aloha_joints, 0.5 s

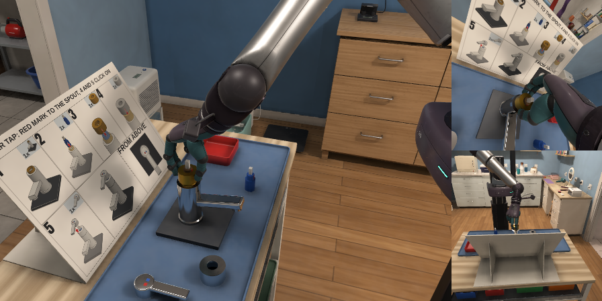R joints 31 57 54 102 76 -54 -75, 604 16 143, -1 -1 -100, 88 -48 0, 33, tips 14 22 124, 24 70 125, 6 71 125, -10 43 56, -22 42 51. Torso joints 817. Base. Camera 478 631 614, 7 -83 -56, -100 -8 0
[0.547, 1.000, 0.936, 1.780, 1.323, -0.949, -1.303, 0.35, 0.014, 0.022, 0.124, 0.024, 0.070, 0.125, 0.006, 0.071, 0.125, -0.010, 0.043, 0.056, -0.022, 0.042, 0.051, 0.817, 0.000, 0.000, 0.000]

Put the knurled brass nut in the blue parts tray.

[0.767, 1.003, 0.964, 1.790, 1.511, -0.396, -2.278, 0.20, 0.016, 0.043, 0.119, 0.023, 0.061, 0.123, 0.006, 0.061, 0.122, -0.010, 0.043, 0.056, -0.021, 0.042, 0.051, 0.816, 0.000, 0.000, 0.000]
